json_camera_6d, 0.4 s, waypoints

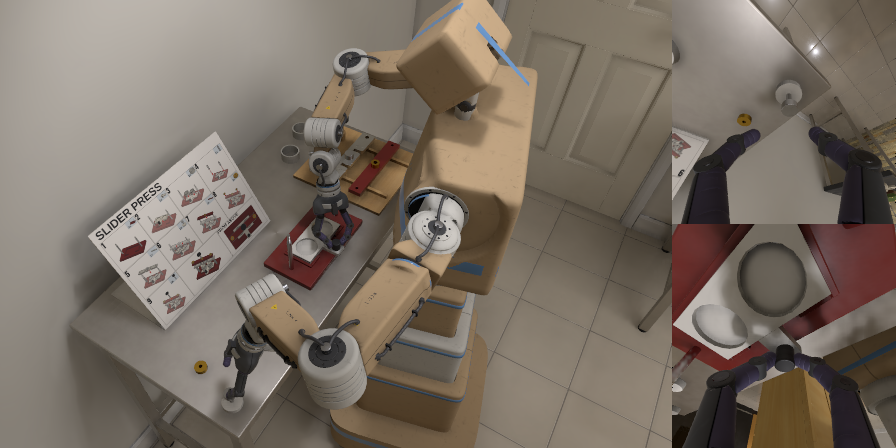R -2 47 1483, 11 86 50, 95 -24 22, 16, tips 0 -16 145, 0 17 146. L -224 322 1177, -41 66 63, 21 74 -63, 56, tips 0 37 146, 0 -36 147. Base. Camera 1200, 0 -65 -76
{"right": {"position": [-0.002, 0.047, 1.483], "rotation": [-0.306, -0.446, 0.841, 0.946, -0.240, 0.217], "gripper": 0.016, "thumb": [0.000, -0.016, 0.145], "index": [0.000, 0.017, 0.146]}, "left": {"position": [-0.224, 0.322, 1.177], "rotation": [0.886, 0.125, 0.447, 0.214, 0.743, -0.634], "gripper": 0.056, "thumb": [0.000, 0.037, 0.146], "index": [0.000, -0.036, 0.147]}, "base": [0.000, 0.000, 0.000]}

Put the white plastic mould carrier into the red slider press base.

{"right": {"position": [-0.001, 0.051, 1.485], "rotation": [-0.308, -0.450, 0.838, 0.946, -0.238, 0.219], "gripper": 0.018, "thumb": [0.000, -0.018, 0.145], "index": [0.000, 0.019, 0.146]}, "left": {"position": [-0.224, 0.322, 1.177], "rotation": [0.886, 0.125, 0.446, 0.214, 0.743, -0.634], "gripper": 0.056, "thumb": [0.000, 0.038, 0.146], "index": [0.000, -0.036, 0.147]}, "base": [0.000, 0.000, 0.000]}
